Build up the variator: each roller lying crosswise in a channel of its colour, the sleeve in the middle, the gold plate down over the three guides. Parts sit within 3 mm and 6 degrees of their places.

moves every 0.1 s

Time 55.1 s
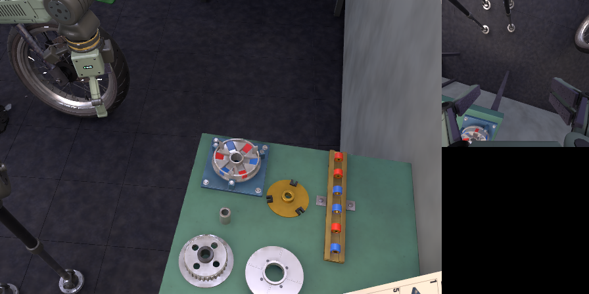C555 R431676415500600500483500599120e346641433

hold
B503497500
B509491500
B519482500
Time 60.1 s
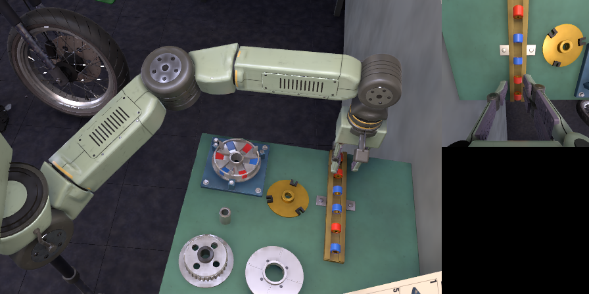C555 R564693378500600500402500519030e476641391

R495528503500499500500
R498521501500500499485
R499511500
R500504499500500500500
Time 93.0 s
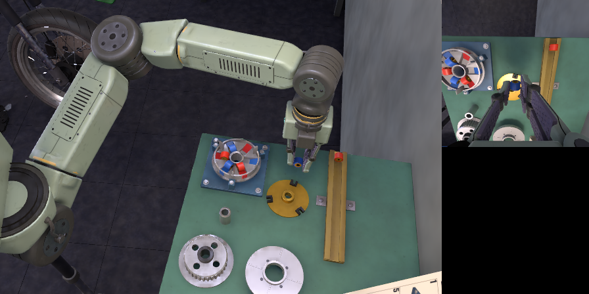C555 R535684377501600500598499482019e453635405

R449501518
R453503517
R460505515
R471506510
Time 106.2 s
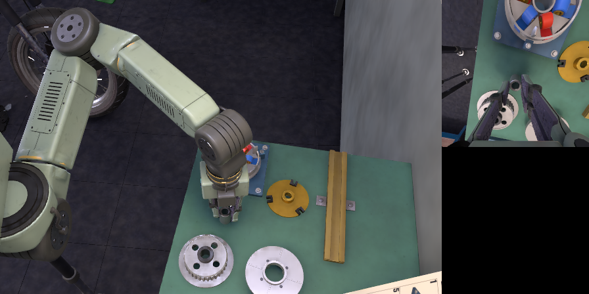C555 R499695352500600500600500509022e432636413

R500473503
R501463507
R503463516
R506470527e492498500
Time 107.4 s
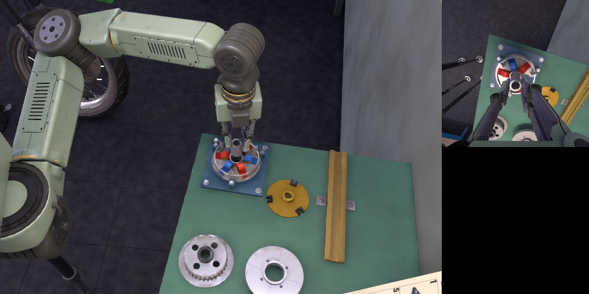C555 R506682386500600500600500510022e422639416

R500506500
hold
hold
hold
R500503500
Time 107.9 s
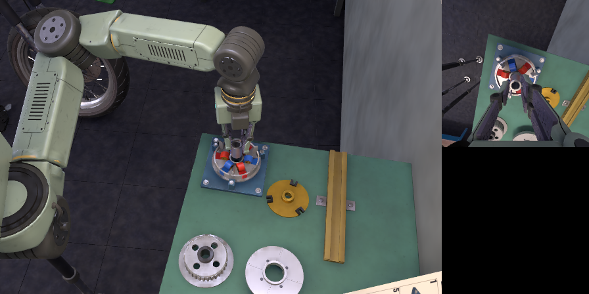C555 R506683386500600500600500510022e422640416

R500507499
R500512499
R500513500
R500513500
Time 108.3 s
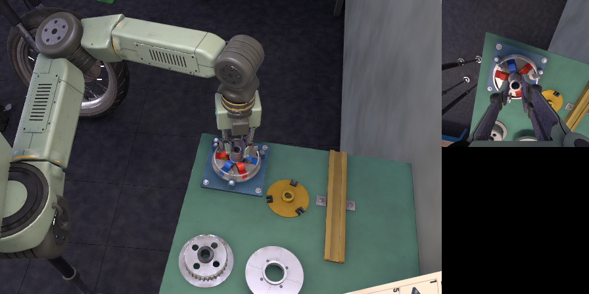C555 R506688386500600500600500510022e422641416

R500513500
R500510500
R500507500500500500510
R500503500500500500504
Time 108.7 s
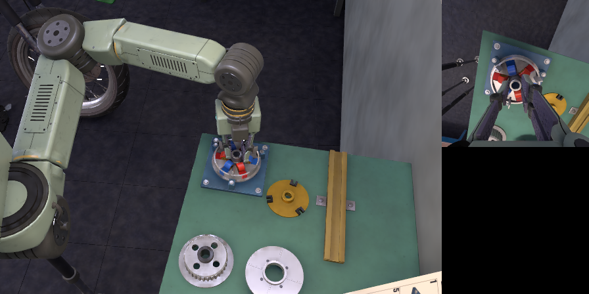C555 R506692386500600500600500510025e422643417

hold
hold
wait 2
R500494500
R501488499500500500509
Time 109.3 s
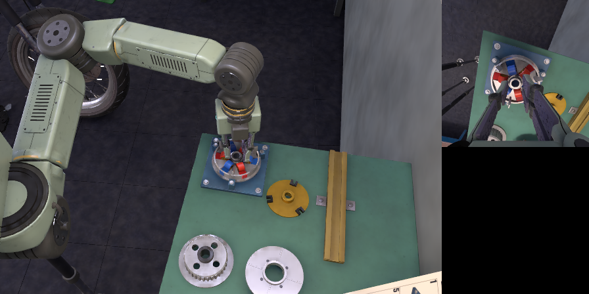C555 R506690386500600500600500510026e422643417

R506484496e509495497
R513485491
R525491482
R535495474
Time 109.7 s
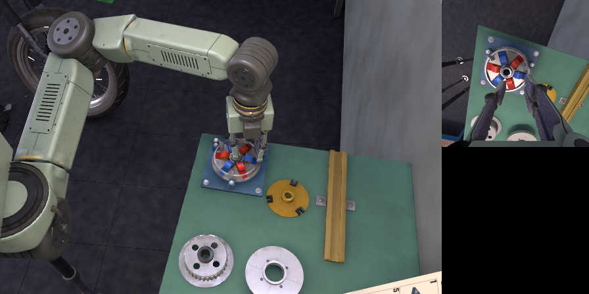C555 R513685381500600500600500510035e429640415

R541499468
R542502468
R539509471
R534517475
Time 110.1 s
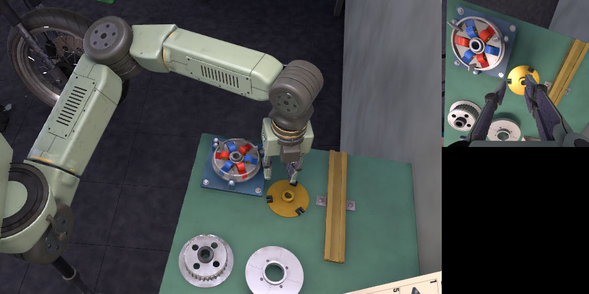C555 R530687368499600500600501510035e448638409

R522524483
R510526492
R503521498
R501513500
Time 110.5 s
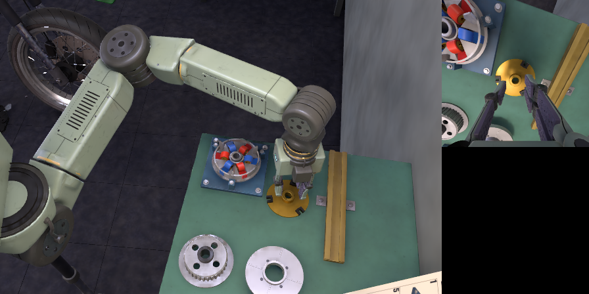C555 R534696365500600500600500510035e454642407

R500507500
hold
hold
hold
R500505501
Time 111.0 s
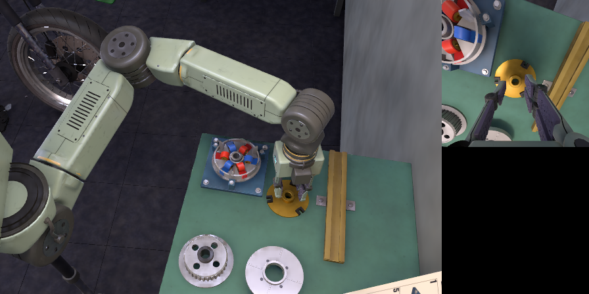C555 R534697365500600500600500510035e454643407

R499511502
R499513501
R500510500500500500485
R500506500e501507502
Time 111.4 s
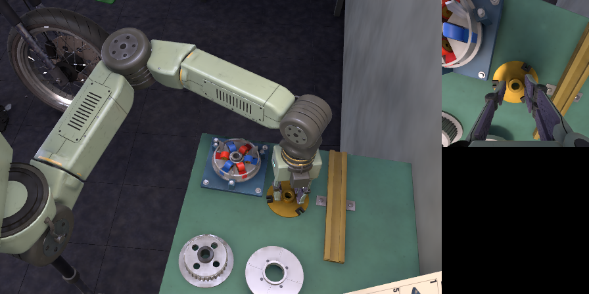C555 R534702365500600500600500510033e454645408

R500503500
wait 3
R500500500500500500494
hold
hold
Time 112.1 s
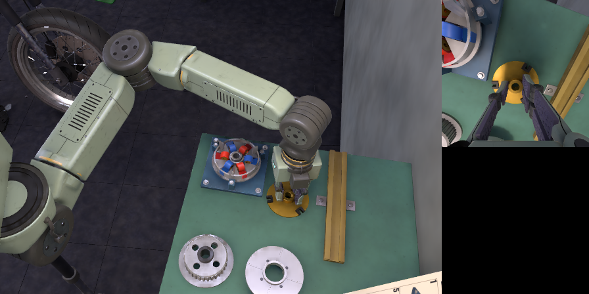C555 R534702365500600500600500510026e454646408

R500495500
R500488500
R500480500500501500500
R499475500500503500500
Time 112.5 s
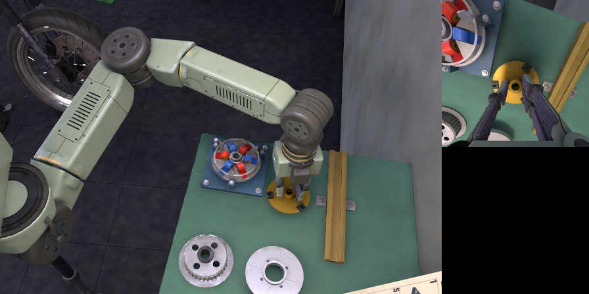C555 R534697365500600500600500509026e454644408

R497472502500507500500
R495470505500512500500
R489473509500516500500
R483478512500518500500
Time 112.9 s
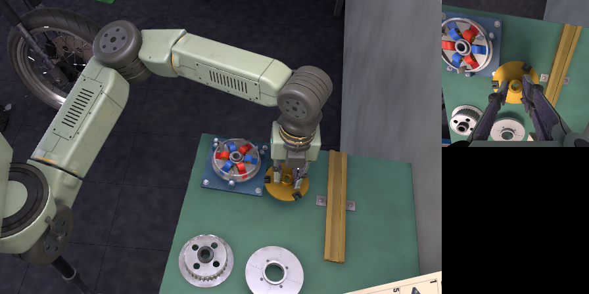C555 R531686368500600500600500491026e452640408

R478486516500518501500
R477493517500519501500
R477499518500519501500
R477500517500518500500
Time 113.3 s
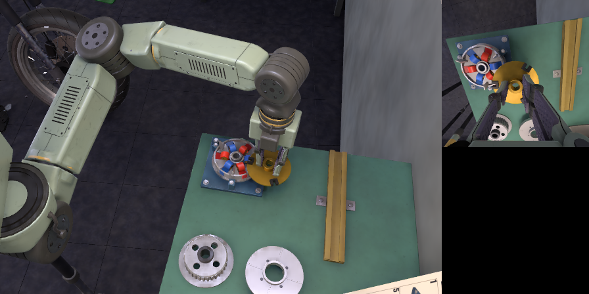C555 R521683375500600500594500465026e443641412

R475500518500518500500
R475499518500518500500e472504509
R476500518500516501500e470495505
R478501517500514501500e473496504
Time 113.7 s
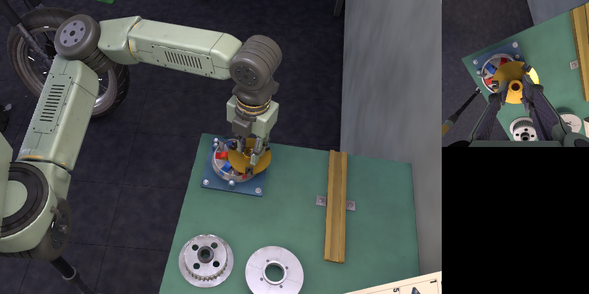C555 R511683382500600500583500444026e431642415

R481502514500511500500
R485503511500508500500
R491504507
R496505503500502501500
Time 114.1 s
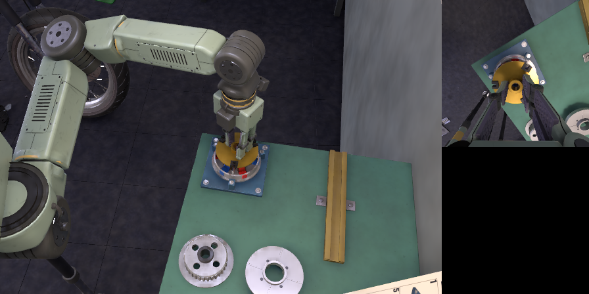C555 R506685386500600500577500436026e424644417

hold
R500501500500501500500
hold
hold
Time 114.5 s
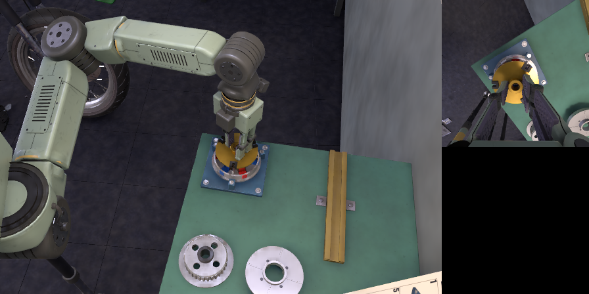C555 R506686386500600500576500435026e423644417

R500502500
R500505500
R500507500
R500507500
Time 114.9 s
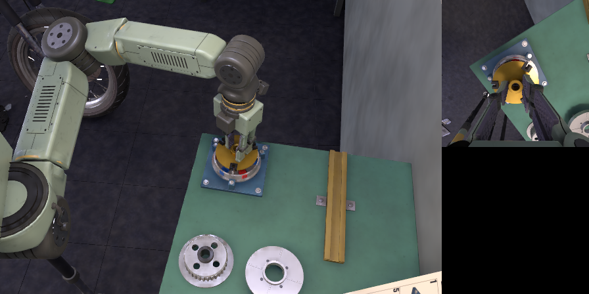C555 R506688386500600500576500435026e423645417

R500507500
R500506500
R500505500
R500504500500500500510
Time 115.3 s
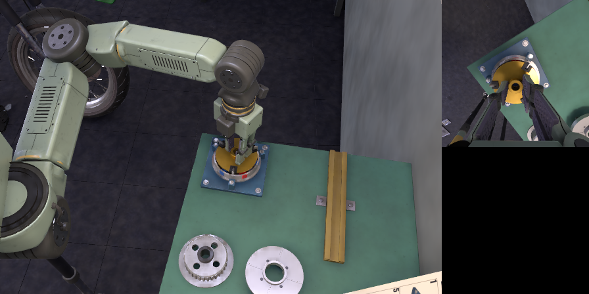C555 R506690386500600500576500435026e423646418

R500502500500500500505
hold
hold
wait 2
R500495500
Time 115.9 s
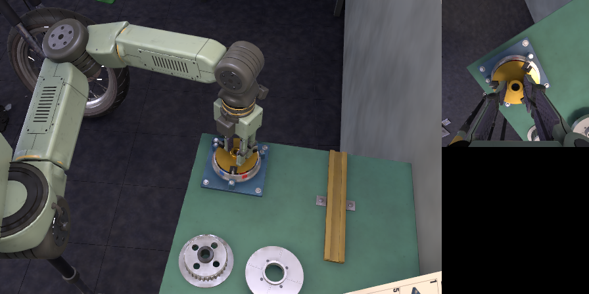C555 R506691386500600500576500435031e423647418

R500489500500500500528
R500479500
R500471500
R500464500
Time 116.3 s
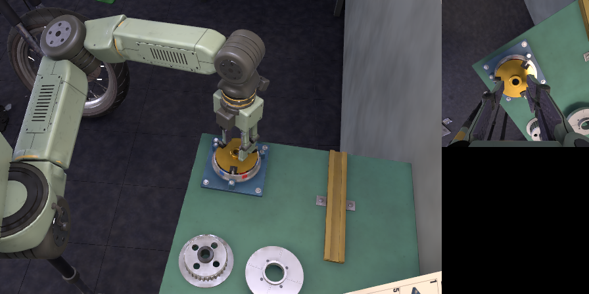C555 R506683386500600500576500435046e424643417

R500461500
R500465500
R500472500
R500482500
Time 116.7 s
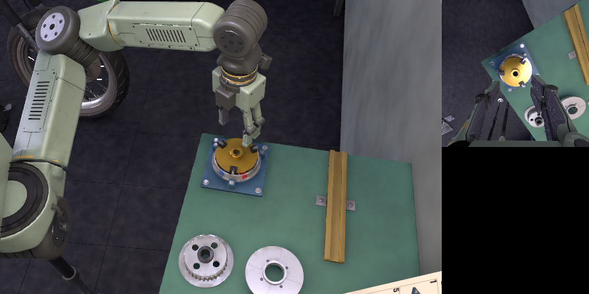C555 R506668386500600500576500435059e425636414

R500489500
R500495500
hold
hold
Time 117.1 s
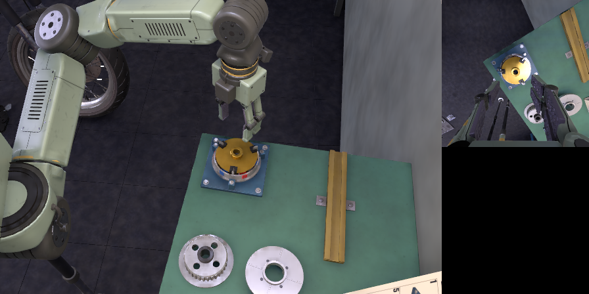C555 R506665386500600500576500435059e425634413

hold
hold
hold
hold
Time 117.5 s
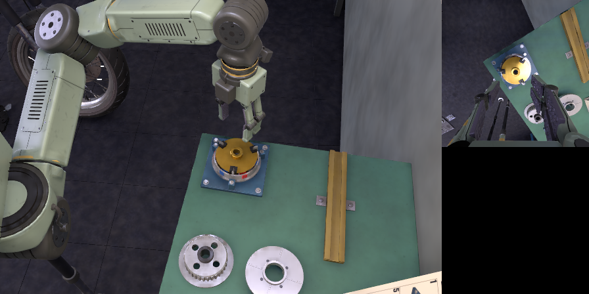C555 R506666386500600500576500435059e425634413

hold
hold
hold
hold
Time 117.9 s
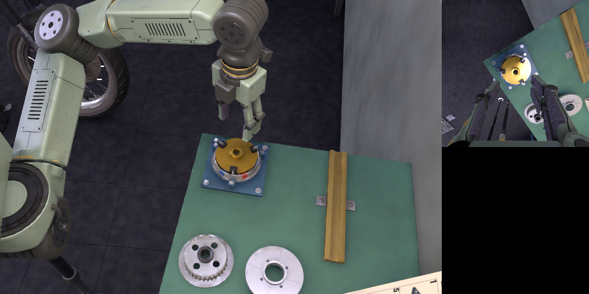C555 R506666386500600500576500435059e425634413

done
